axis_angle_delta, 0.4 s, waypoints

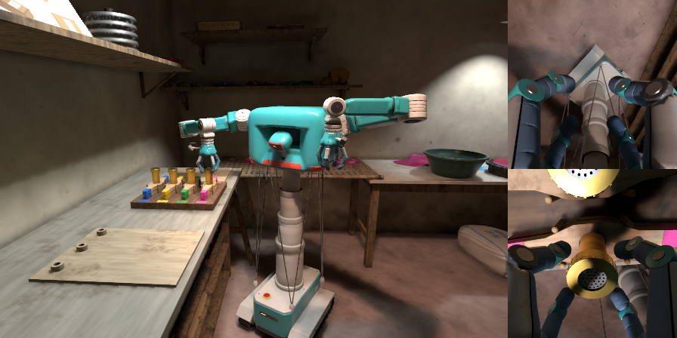R 361 -267 146, 1 0 -100, -94 35 -1, 57, tips 0 -35 123, 35 0 123, 0 35 123, -35 0 123. L 342 332 239, -1 0 -100, 100 -4 -1, 45, tips 0 29 124, 30 0 123, 0 -29 123, -30 0 123. Base. Camera 1372 678 499, -80 -54 -25, -56 83 -1

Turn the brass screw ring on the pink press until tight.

right position: 0.0 0.1 0.2; rotation: 0.00 0.01 1.00 13.2; gripper: 3.9; thumb: 0.0 0.9 0.0; index: -1.0 0.0 0.1; middle: 0.0 -1.0 0.1; ring: 1.0 0.0 0.0
left position: 0.0 0.0 0.0; gripper: 4.5; index: 0.0 0.0 0.0; middle: 0.0 0.0 0.0; ring: 0.0 0.0 0.0
base: 0.0 0.0 0.0
